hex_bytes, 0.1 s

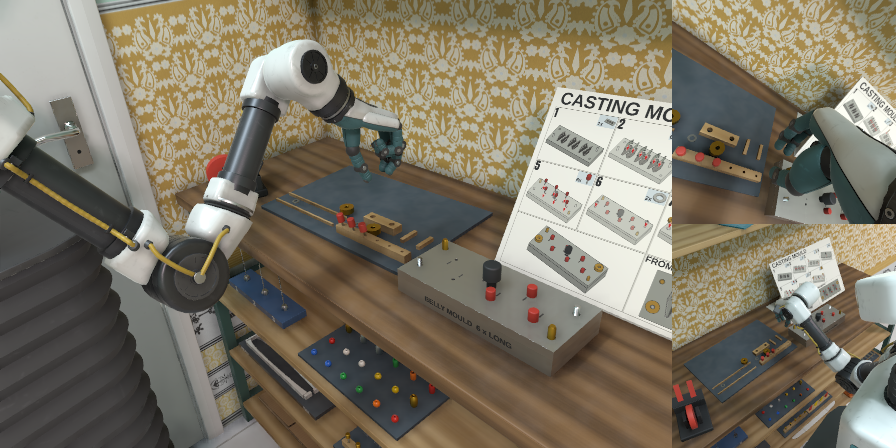R 30 348 803, 8 100 2, 85 -8 52, 22, tips 15 28 125, 23 65 125, 6 65 125, -10 40 66, -21 39 59. Base. Camera 522, -5 48 87, 99 10 0

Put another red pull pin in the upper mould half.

8C87FD8BF7F27FA756C59800800800800800800800800800800800800800800800800800800
